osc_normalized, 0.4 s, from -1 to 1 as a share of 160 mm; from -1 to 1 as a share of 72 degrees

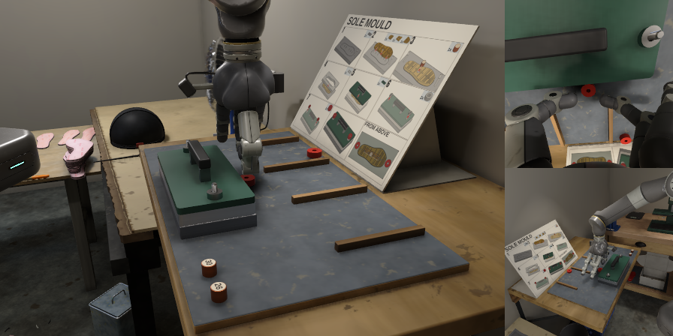R 567 190 52, -1 0 -100, -45 89 0, 36, tips 0 -31 158, 30 125 157, 0 28 160, -30 125 157. Base. Camera 821 -501 332, -31 88 -36, 95 32 -3

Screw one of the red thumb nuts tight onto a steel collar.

[-0.005, 0.002, -0.064, -0.002, -0.007, 0.001, 0.49, 0.000, -0.008, -0.002, 0.000, 0.000, 0.000, 0.000, 0.010, 0.000, 0.000, 0.000, 0.000, 0.000, 0.000, 0.000]
